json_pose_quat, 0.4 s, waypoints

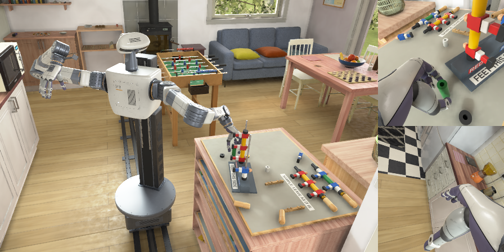R 360 -270 355, 0 0 -100, 100 0 0, 96, tips 15 -12 123, 21 106 124, 4 106 125, -13 107 122, -28 104 102. L 109 639 51, 43 1 -90, 2 -100 -1, 23, tips 15 -21 124, 15 -73 125, 6 -44 74, -10 -41 66, -21 -39 60. Base. Camera 1413 811 932, -82 -28 -49, -33 94 2
{"right": {"position": [0.360, -0.270, 0.355], "rotation": [0.000, -0.707, -0.707, 0.000], "gripper": 0.096, "thumb": [0.015, -0.012, 0.123], "index": [0.021, 0.106, 0.124], "middle": [0.004, 0.106, 0.125], "ring": [-0.013, 0.107, 0.122], "little": [-0.028, 0.104, 0.102]}, "left": {"position": [0.109, 0.639, 0.051], "rotation": [0.005, -0.976, -0.008, -0.219], "gripper": 0.023, "thumb": [0.015, -0.021, 0.124], "index": [0.015, -0.073, 0.125], "middle": [0.006, -0.044, 0.074], "ring": [-0.010, -0.041, 0.066], "little": [-0.021, -0.039, 0.060]}, "base": [0.000, 0.000, 0.000]}

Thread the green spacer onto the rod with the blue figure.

{"left": {"rotation": [0.005, -0.976, -0.008, -0.218], "gripper": 0.005, "thumb": [0.015, -0.033, 0.124], "index": [0.015, -0.061, 0.125], "little": [-0.021, -0.039, 0.059]}}
